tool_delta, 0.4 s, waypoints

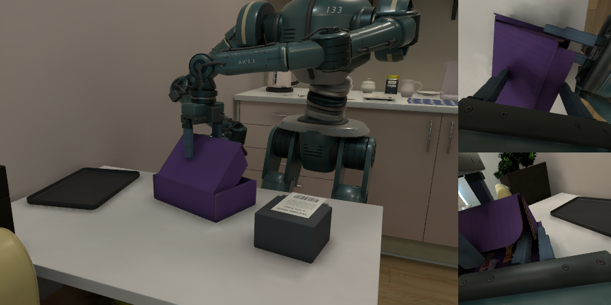R -113 281 1008, -66 13 -74, -74 4 67, 13. L -65 250 960, -2 100 -4, 63 4 77, 89. Base. Camera 377, 0 26 97, 100 -1 0

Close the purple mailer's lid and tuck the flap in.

R504501467498498501500 L500500501500500500499
